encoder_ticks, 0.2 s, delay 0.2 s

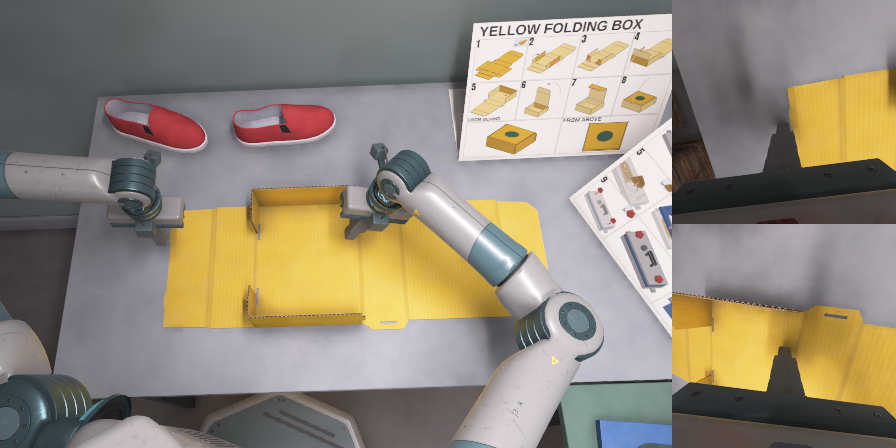R joints 73 21 -79 93 -92 82 45, 579 17 26, -14 31 -94, 39 -86 -34, 0. L joints 98 68 -114 132 80 -83 90, 417 377 27, -6 13 -99, 41 -90 -14, 0. Torso joints 647. Base. Camera 200 -139 1080, 34 17 -93, 39 -92 -3
2878,2292,1152,3108,1005,2976,2557,0,3160,2816,749,3549,2963,1100,3068,0,647,0,0,2048

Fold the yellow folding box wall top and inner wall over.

2865,2290,1145,3099,994,2964,2548,0,3138,2808,743,3542,2941,1116,3075,0,647,0,0,2048
